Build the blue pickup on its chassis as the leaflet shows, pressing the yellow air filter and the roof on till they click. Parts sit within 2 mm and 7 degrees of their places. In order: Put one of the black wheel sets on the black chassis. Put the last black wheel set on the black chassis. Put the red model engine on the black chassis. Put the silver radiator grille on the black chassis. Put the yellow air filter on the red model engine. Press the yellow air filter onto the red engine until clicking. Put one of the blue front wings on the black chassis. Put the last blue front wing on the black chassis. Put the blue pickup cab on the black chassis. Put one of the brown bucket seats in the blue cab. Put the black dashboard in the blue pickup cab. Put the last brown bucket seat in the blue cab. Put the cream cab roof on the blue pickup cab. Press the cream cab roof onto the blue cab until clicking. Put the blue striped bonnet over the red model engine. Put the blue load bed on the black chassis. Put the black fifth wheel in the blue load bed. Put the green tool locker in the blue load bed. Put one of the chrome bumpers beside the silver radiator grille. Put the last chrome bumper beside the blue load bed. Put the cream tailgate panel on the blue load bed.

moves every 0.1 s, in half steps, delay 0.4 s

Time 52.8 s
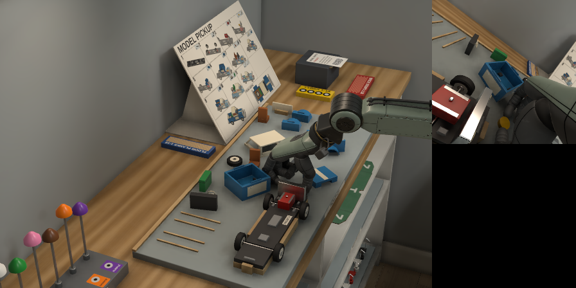C529 R535725594500600500415500553010t522535629i524576631m508553590r487548580e647659564

Rt501508496i501492496
Rt501507497i501493497m500500496r500500496
Rt501508497i502492497m500500496r500500497
Rm500500496r500500497
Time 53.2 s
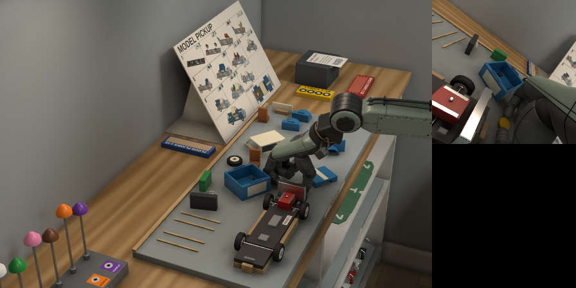C529 R535725594500600500415500553008t522535629i524573631m508553590r487548579e647659564

Ri501491496m500500496r500501497
Ri501491496m500500496r500501497
R500492500
R500480500m500500496r500501497
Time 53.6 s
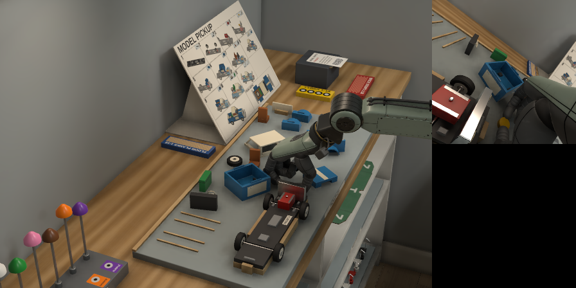C529 R535725594500600500415500553006t523537628i524572630m508552585r487548575e647659564

R500460500
R500438500
R498436492m500502498r500501498
R497446478
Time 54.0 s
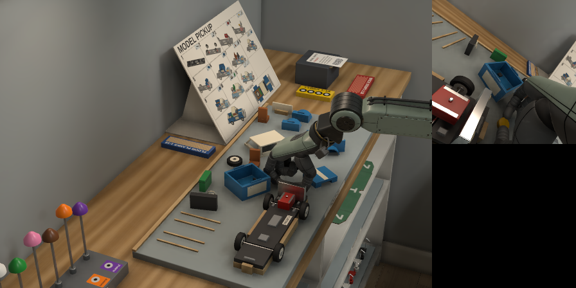C529 R535724594500600500415500553005t523537628i524572630m508552580r487549571e647659564

R492464452500502500500
R487480421500506500500
R488492409500508498500
R488500415500506500500
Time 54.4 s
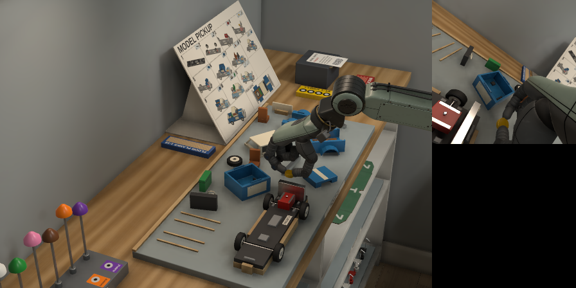C529 R535713593500600500415500553006t523537628i524571630m508553577r487550569e647659564

R491512440498504500500
R495522466
R499518486
hold
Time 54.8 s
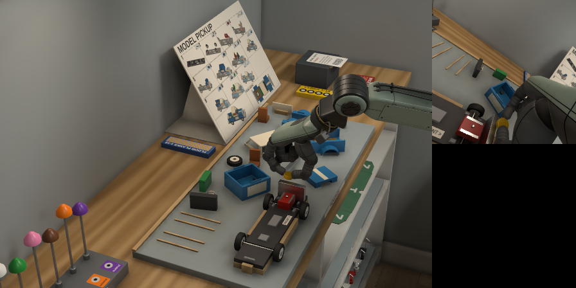C529 R532707576500600501418499557006t523537628i524571630m508554575r487551567e645659566

hold
R500500500
R498502502492500496500
R498506504482500489500
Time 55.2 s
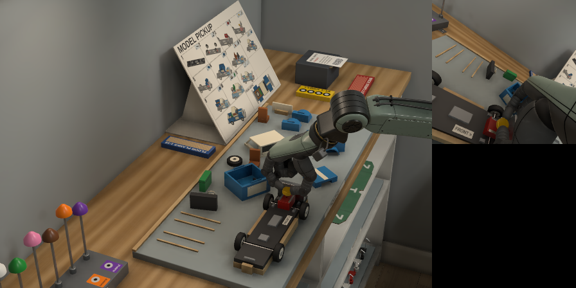C529 R531711569500600500418500558007t523537628i524571630m508554575r487551567e644660566

R498506506482500489500
R498504504
R500504500
R502506500
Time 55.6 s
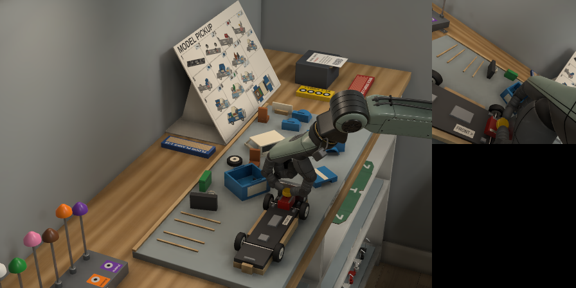C529 R531711569501600498418502558007t523537628i524571630m508554575r487551567e643660566

R502506500
R500506500
R498506500
hold
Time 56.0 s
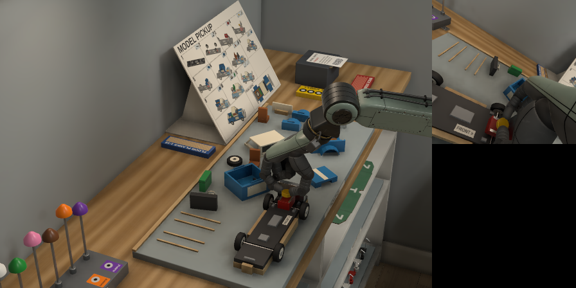C529 R531712569506599490419511557007t523537628i524571630m508554575r487551567e641660566

R500500500
hold
hold
hold
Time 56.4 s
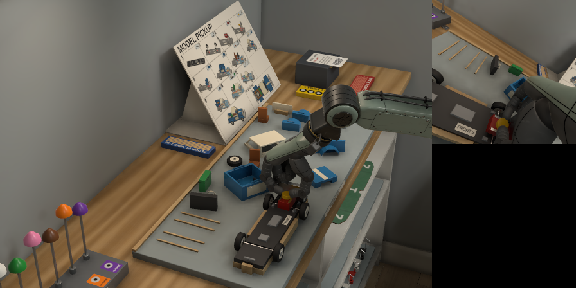C529 R531713569506599490419511557007t523537628i524571630m508554575r487551567e641660566

hold
Rt499507497r500501500
Rt499507498
Rt500503499i501496498
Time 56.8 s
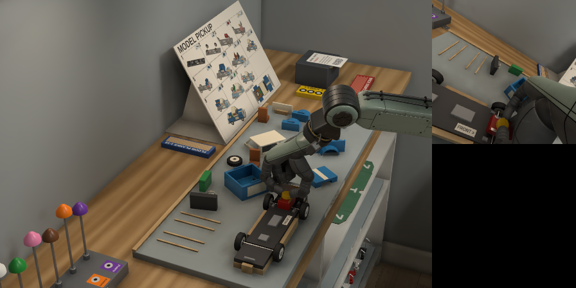C529 R531713569506599490419511557007t523537628i524571630m508554575r487551567e641660566

Rt501500500i500501500r500499500
Rt501499500
hold
Rt500498500i500501500
Rt500497500i500502500
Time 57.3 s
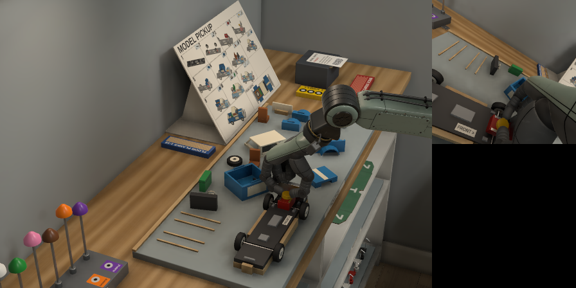C529 R531713569506599490419511557007t522537629i524571630m508554575r487552567e641660566

Rt500493500i499507500m500499502r500499502
Rt500495500i499507500m500499507r500499506
Rt499498500r500498509
Rt499502500m500500507r500498508
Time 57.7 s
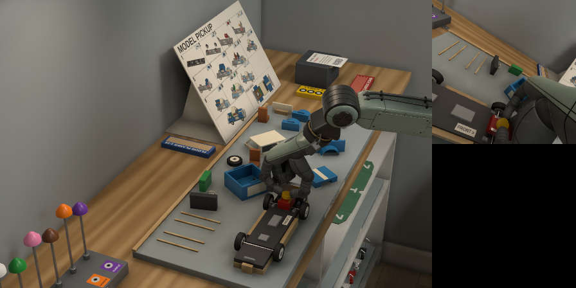C529 R531713569506599490419511557009t523536628i524573630m508554575r487551567e641660566

Rm500500507r500499506
Rm500500506
Rm500500505r500500502
hold
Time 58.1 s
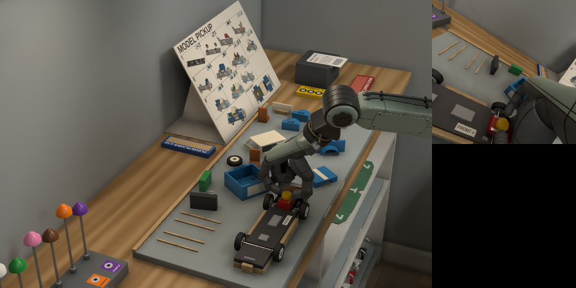C529 R531713569506599490419511557017t523530628i523580630m508553582r487549574e641660566

Ri500499500r500500501
R500490500502500502500t500504500i500496500
R502480500506500504500t500505500i500495500
R502482500512500507500i500495500
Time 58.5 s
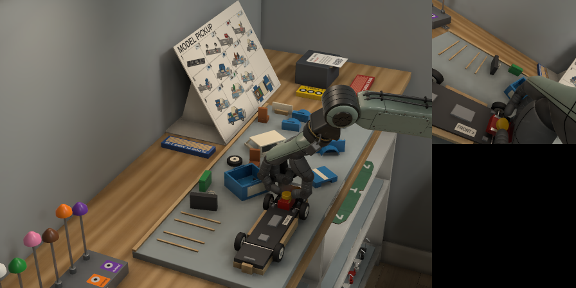C529 R531713569506599490419511557015t522532628i523580631m508553589r487548579e641660566

R502490498516500509500i501495500
R502496498512500507500i501495500
Rt500501500i501495500
Rt500502500i500495500
